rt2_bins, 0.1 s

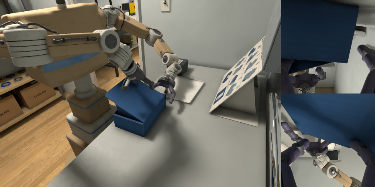R 404 56 142, -4 58 -82, -100 -1 4, 77, tips 0 -44 146, 0 50 147. L 459 92 72, 13 -98 -16, 98 16 -15, 109, tips 0 64 146, 0 -62 147. Base. Camera 799 -472 525, -52 66 -54, 81 57 -8

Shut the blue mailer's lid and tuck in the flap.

0 133 128 126 127 131 128 130 128 128 128 128 127 128 128 128 128 128 128 128 32 128 128 128 128 128 128 128 128 128
